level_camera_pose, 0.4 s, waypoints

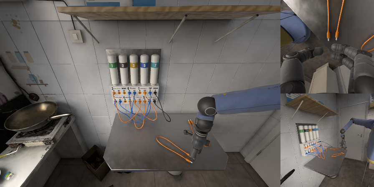R 338 656 361, 6 100 -6, 67 0 74, 20, tips 0 -22 159, 15 21 160, -15 21 160. Base. Head 7 31. Camera 772, 0 51 86, 100 0 0
R584664340506600494567500574020t500500500i500500500m500500500 B500500500 E500500

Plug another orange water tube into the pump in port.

R575688348506600495559500581020m500501500
